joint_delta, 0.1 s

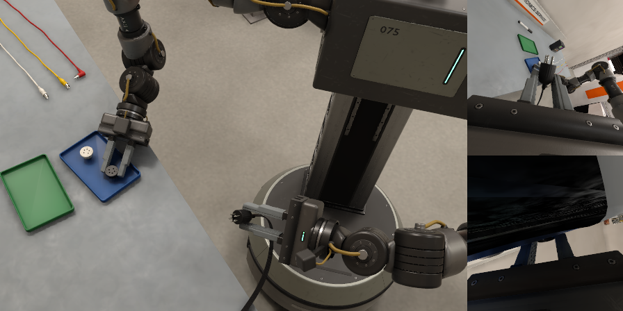R joints 25 93 -111 115 66 -10 -110, 348 -575 19, 93 -3 -37, 3 100 0, 29. L joints 65 -4 -52 74 -55 9 96, 504 -243 234, -18 -96 -23, -73 -2 69, 24. Torso joints 727. Camera 970 -211 1095, -56 -8 -82, -22 97 5

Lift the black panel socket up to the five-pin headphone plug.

R505528512527480505490472 L498499509502489495534476
